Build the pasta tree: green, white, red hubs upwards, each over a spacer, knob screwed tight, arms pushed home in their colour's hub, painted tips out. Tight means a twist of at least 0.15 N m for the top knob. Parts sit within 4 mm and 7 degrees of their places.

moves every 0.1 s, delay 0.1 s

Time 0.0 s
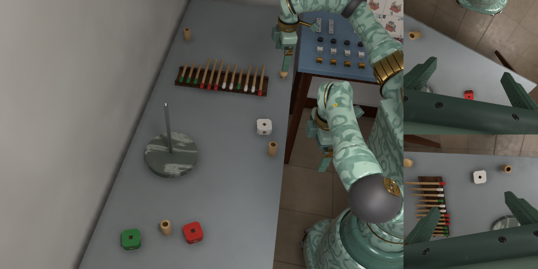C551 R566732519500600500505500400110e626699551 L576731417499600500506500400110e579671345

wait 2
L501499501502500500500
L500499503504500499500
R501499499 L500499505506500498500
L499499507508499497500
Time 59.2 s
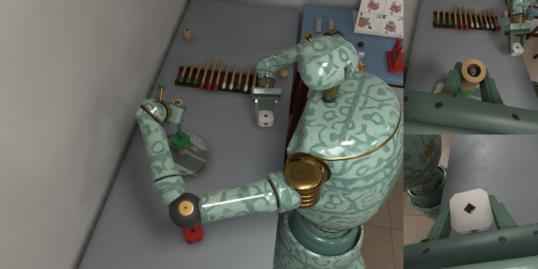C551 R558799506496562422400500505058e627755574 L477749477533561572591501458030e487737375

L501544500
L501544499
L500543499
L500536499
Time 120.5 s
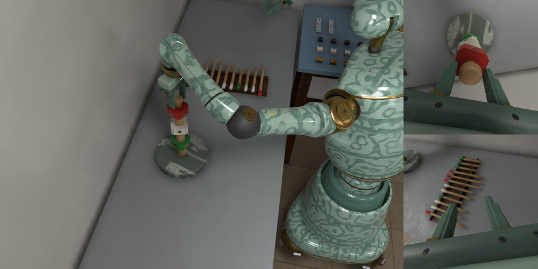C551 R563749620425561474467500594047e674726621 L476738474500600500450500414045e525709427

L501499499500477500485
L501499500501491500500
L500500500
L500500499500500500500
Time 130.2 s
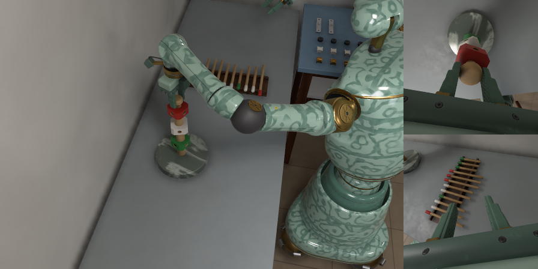C551 R563749620425561474467500594047e674726621 L476738474500600500564500577034e527703426

L501500499500555500500e500502499
L500500499500555500500
L500500499500554500500e500503499
L500500499500554500500
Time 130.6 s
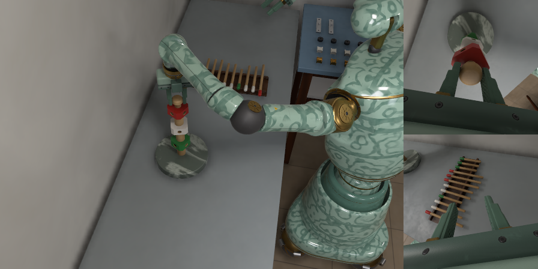C551 R563749620425561474467500594047e674726621 L476739474500600500600500503034e527703426

L500500499500554500500
L500500499500554500500e500502499
L500500499500554500500
L500500499500548500500
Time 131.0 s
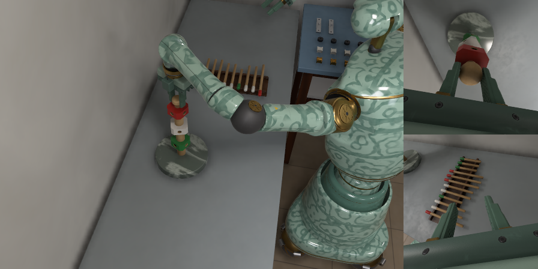C551 R563749620425561474467500594047e674726621 L476739474500600500570501428034e527703426

L500500499500537500500
L500500499500524500500
L500500499500510500500
hold
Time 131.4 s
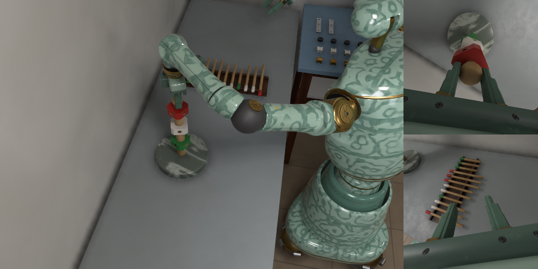C551 R563749620425561474467500594047e674726621 L476739474500600500519501402034e528702426

hold
L500500499500499500510
hold
hold
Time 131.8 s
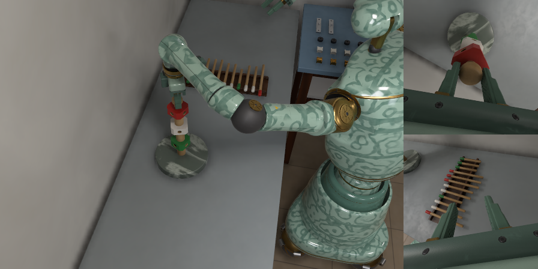C551 R563749620425561474467500594047e674726621 L476739474500600500517500402045e528702426

hold
L501499500500498500500
L501499500500489500500
L501499500500476500500
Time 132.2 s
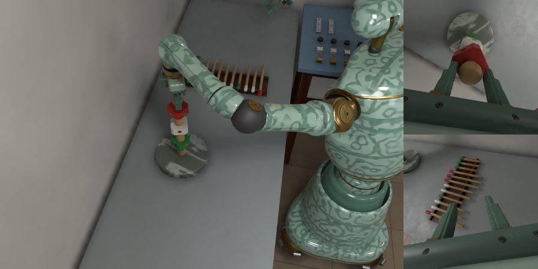C551 R563749620425561474467500594047e674726621 L476739474500600500521500402044e528702426

L501499500500462500500
L500500499500451500500
L500500499500447500500
L501499500500446501500
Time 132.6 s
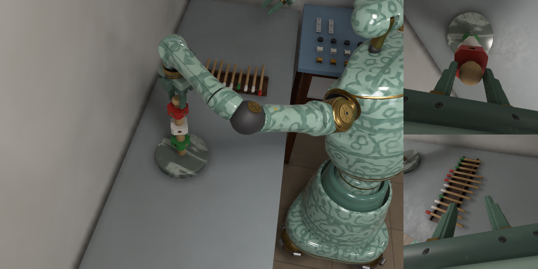C551 R563749620425561474467500594047e674726621 L476739474500600500575500433044e527704426

L501499500500446501500
L501500500500446500500
L500500499500445500500
L500499499500446500500
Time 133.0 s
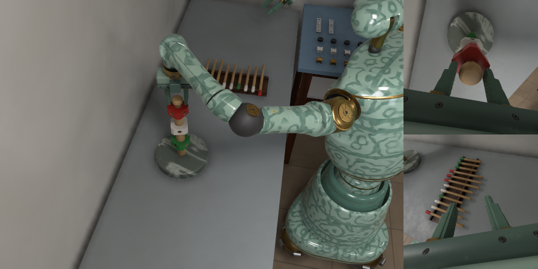C551 R563749620425561474467500594047e674726621 L476739474500600500599500511044e526706426

L501499500501446500500
L501500500500446500500
L500500499500446500500
L500499500500446500500
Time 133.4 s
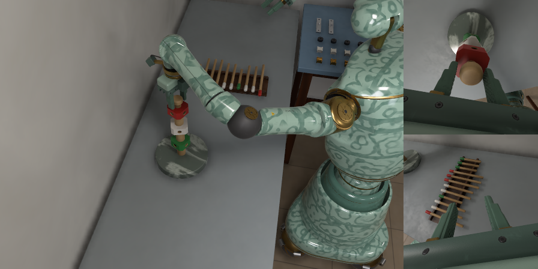C551 R563749620425561474467500594047e674726621 L476739474500600500558500581044e526708426

L501499500500446500500
L501499500500446500500
L501500499500446500500e500499500
L500500499499446500500
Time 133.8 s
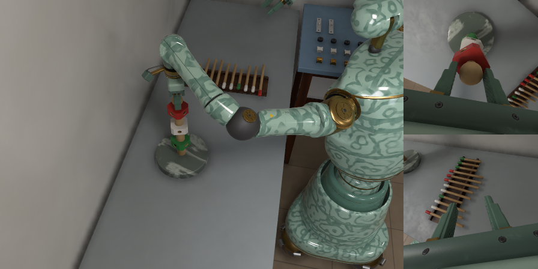C551 R563749620425561474467500594047e674726621 L476739474500600501479499598044e525710427

L501499500500445500500e500499500
L501499500500445500500
L501499499500446500500e500500500
L500500500500446500500
